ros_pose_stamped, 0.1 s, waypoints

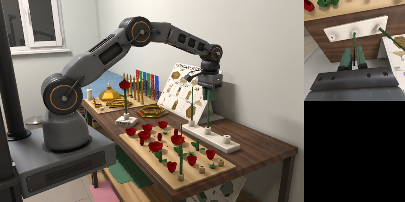R 637 -110 193, 1 -1 -100, 12 99 -1, 16. Base. Camera -167 -760 476, 58 76 -28, 79 -61 -2
pose: {position: {x: 0.6370, y: -0.1102, z: 0.1927}, orientation: {x: 0.060, y: 0.998, z: -0.003, w: 0.005}}
gripper: {position: 0.0159}
base: {forward: 0.0000, left: 0.0000, turn_left: 0.000}

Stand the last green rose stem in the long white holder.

pose: {position: {x: 0.6371, y: -0.1103, z: 0.1935}, orientation: {x: 0.059, y: 0.998, z: -0.004, w: 0.004}}
